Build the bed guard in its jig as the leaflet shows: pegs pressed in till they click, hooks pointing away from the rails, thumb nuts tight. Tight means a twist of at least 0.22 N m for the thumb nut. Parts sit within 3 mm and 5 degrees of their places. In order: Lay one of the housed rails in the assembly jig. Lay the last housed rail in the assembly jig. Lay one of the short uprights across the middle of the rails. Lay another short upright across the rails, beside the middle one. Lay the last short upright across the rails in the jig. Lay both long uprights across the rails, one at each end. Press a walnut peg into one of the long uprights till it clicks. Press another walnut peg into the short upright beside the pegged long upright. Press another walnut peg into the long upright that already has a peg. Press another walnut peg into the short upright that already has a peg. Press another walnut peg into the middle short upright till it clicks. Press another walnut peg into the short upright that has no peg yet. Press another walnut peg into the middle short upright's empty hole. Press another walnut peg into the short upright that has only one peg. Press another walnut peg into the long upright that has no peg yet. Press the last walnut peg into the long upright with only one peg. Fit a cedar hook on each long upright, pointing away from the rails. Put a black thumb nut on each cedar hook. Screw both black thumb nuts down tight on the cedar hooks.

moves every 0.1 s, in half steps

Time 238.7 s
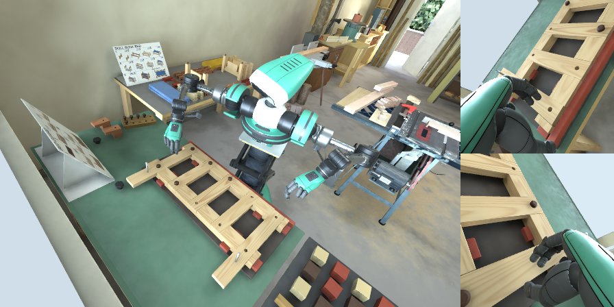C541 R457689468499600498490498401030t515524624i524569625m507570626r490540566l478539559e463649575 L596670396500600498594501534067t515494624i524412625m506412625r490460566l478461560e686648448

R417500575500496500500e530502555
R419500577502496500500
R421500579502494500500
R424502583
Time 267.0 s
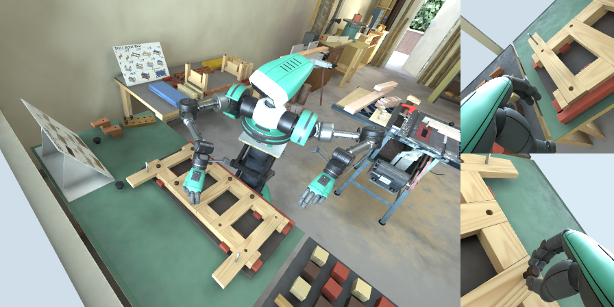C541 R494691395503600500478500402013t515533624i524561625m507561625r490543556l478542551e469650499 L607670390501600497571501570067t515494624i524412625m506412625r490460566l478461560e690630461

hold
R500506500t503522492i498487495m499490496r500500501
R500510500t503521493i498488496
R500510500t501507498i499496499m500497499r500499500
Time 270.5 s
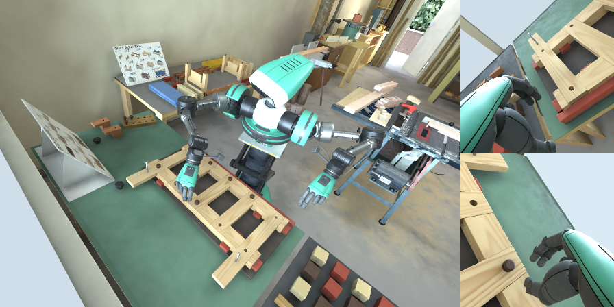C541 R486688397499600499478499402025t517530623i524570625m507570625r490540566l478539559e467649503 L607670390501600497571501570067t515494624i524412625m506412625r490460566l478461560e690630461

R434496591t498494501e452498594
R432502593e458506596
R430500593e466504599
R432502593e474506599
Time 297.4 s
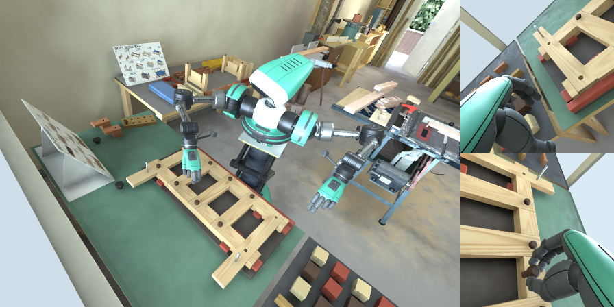C541 R491683413500600500529500404013t515533624i524562625m506560625r490543556l478541551e459648519 L616670386502600497571501570067t515494624i524412625m506412625r490460566l478461560e691629464

R580498417498480500500e542494406
R580500417498480502500e548500410
R580498417498480502500e558498410
R575498421498482500500e564498415
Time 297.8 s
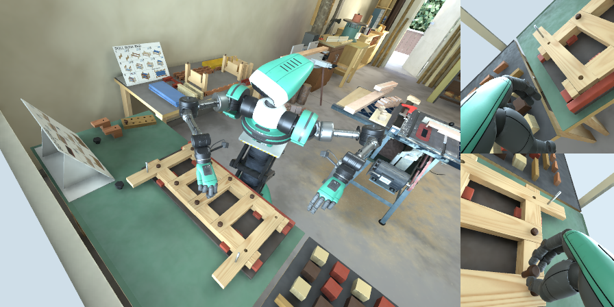C541 R507683396499600500543500410013t515533624i524562625m506560625r490543556l478541551e469647499 L616670386502600497571501570067t515494624i524412625m506412625r490460566l478461560e691629463

R569496427498482500500
R554498444498486500500
R536498463498492500500
R515498483
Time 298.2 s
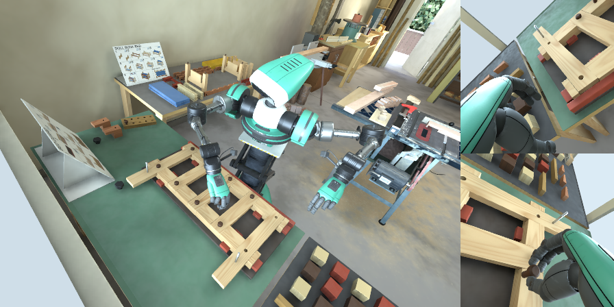C541 R517682386500600500550500413013t515533624i524562625m506560625r490543556l478541551e481647486 L616670385501600497571501570067t515494624i524412625m506412625r490460566l478461560e691629463

hold
R498498500498500500500
hold
hold
B500501501
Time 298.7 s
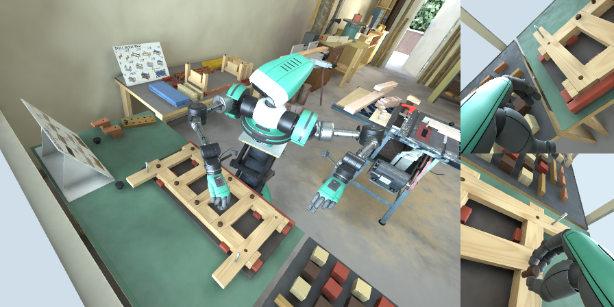C541 R517682386500600499550499413013t515533624i524562625m506560625r490543556l478541551e482647486 L616670386501600497571501570067t515494624i524412625m506412625r490460566l478461560e691629464

B505507502
B512518503
B521532505
B527542508
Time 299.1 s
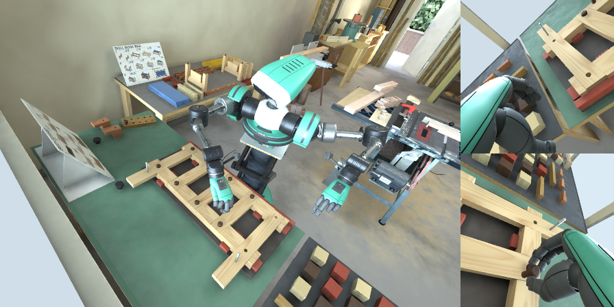C541 R521682379500600498551498414013t515533624i524562625m506560625r490543556l478541551e486647478 L620669380502600497571501571067t515494624i524412625m506412625r490460566l478461560e695629457

L506506490502500502500 B531548509
B531549509
B529546508
B525539507
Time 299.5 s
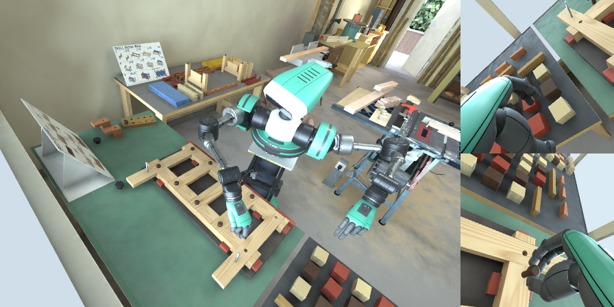C541 R538682356500600499553499415013t515533624i524562625m506560625r490543556l478541551e499647455 L636671359501600498569501573067t515494624i524412625m506412625r490460566l478461560e708629440

Rt501513496i499494499 B518528505
B509514503
hold
hold
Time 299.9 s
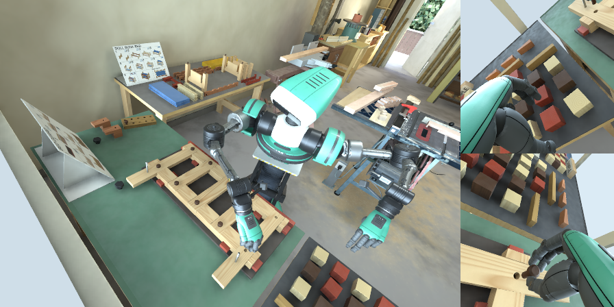C541 R544683347500600499554500416013t515533624i524562625m506560625r490543556l478541551e504647447 L642671352501600498568501573067t515494624i524412625m506412625r490460566l478461560e713629433

hold
hold
hold
hold
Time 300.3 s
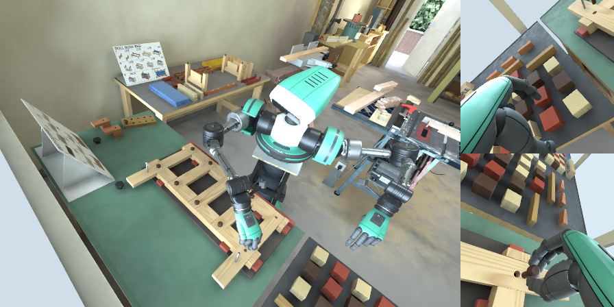C541 R543682348500600499554499416013t515533624i524562625m506560625r490543556l478541551e504647447 L642670352501600498568501573067t515494624i524412625m506412625r490460566l478461560e713629433

hold
R498504502 L496496502
R496512498 L496498500
R496518496 L494500498
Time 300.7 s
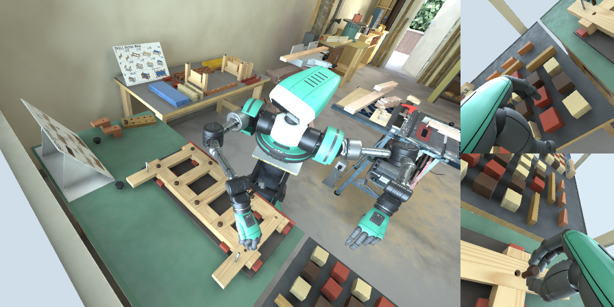C541 R543683348500600499554499416013t515533624i524562625m506560625r490543556l478541551e504648447 L641670352501600498568501573067t515494624i524412625m506412625r490460566l478461560e713630433

R496516496 L494498498
hold
L500496502500498500500
L500498502
